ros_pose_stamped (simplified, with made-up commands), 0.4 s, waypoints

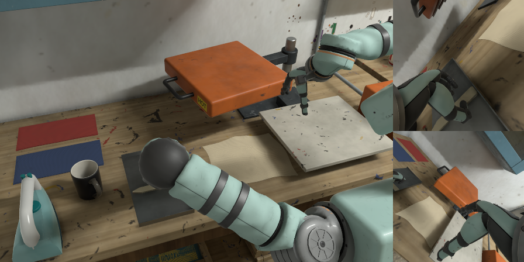R 398 76 318, 0 0 -100, 100 0 0, 81, tips 13 -10 103, 18 89 104, 3 90 105. L 523 385 21, 0 0 -100, -100 0 0, 20, tips 14 -17 90, 14 -62 91, 5 -37 62. Camera -271 556 832, 75 -24 -61, -32 -95 -1
right_pose: {position: {x: 0.3980, y: 0.0765, z: 0.3176}, orientation: {x: -0.707, y: -0.708, z: 0.001, w: 0.000}}
right_gripper: {position: 0.0806}
right_thumb: {thumb_x: 0.0126, thumb_y: -0.0103, thumb_z: 0.1033}
right_index: {index_x: 0.0178, index_y: 0.0890, index_z: 0.1043}
right_middle: {middle_x: 0.0034, middle_y: 0.0896, middle_z: 0.1053}
left_pose: {position: {x: 0.5227, y: 0.3849, z: 0.0207}, orientation: {x: -0.709, y: 0.706, z: 0.001, w: 0.001}}
left_gripper: {position: 0.0203}
left_thumb: {thumb_x: 0.0137, thumb_y: -0.0168, thumb_z: 0.0905}
left_index: {index_x: 0.0138, index_y: -0.0625, index_z: 0.0909}
left_middle: {middle_x: 0.0048, middle_y: -0.0368, middle_z: 0.0624}

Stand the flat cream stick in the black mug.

right_pose: {position: {x: 0.3974, y: 0.0763, z: 0.3174}, orientation: {x: -0.707, y: -0.707, z: 0.001, w: 0.001}}
left_pose: {position: {x: 0.5208, y: 0.3845, z: -0.0081}, orientation: {x: -0.706, y: 0.708, z: 0.001, w: 0.000}}
left_gripper: {position: 0.0205}
left_thumb: {thumb_x: 0.0140, thumb_y: -0.0164, thumb_z: 0.0905}
left_index: {index_x: 0.0138, index_y: -0.0626, index_z: 0.0910}
left_middle: {middle_x: 0.0048, middle_y: -0.0369, middle_z: 0.0630}
